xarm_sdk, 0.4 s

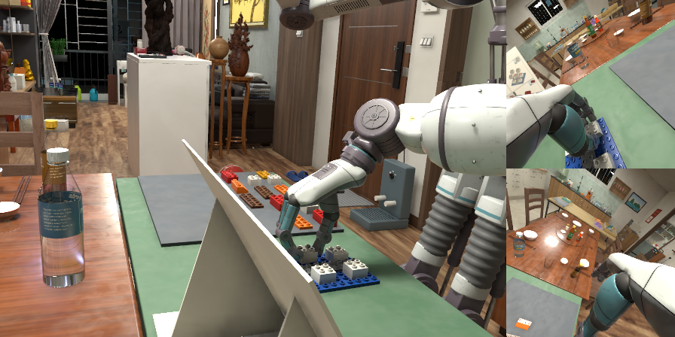R 640 -188 513, 0 0 -100, 100 0 0, 119, tips 21 -14 152, 30 130 154, 6 130 155. L 513 287 42, 1 0 -100, -98 -18 -1, 25, tips 22 -37 153, 34 -83 154, 9 -82 154. Camera 779 1088 398, -19 -95 -25, -98 18 5
right.set_servo_cartesian([639.7, -187.5, 513.4, -179.9, 0.2, 90.0])
right.set_gripper_position(850)
right.move_thumb(21.3, -13.6, 151.9)
right.move_index(30.0, 129.6, 153.6)
right.move_middle(5.7, 130.3, 154.5)
left.set_servo_cartesian([513.4, 287.2, 41.5, -179.2, -0.1, -79.4])
left.set_gripper_position(181)
left.move_thumb(21.6, -36.8, 152.8)
left.move_index(33.7, -82.9, 154.3)
left.move_middle(8.7, -82.3, 154.2)

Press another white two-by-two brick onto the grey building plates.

right.set_servo_cartesian([639.4, -187.4, 513.4, -179.9, 0.2, 90.1])
left.set_servo_cartesian([512.1, 287.9, 40.0, -178.3, -0.2, -80.6])
left.set_gripper_position(75)
left.move_thumb(24.8, -65.1, 142.5)
left.move_index(31.4, -68.2, 150.3)
left.move_middle(7.9, -67.4, 148.4)
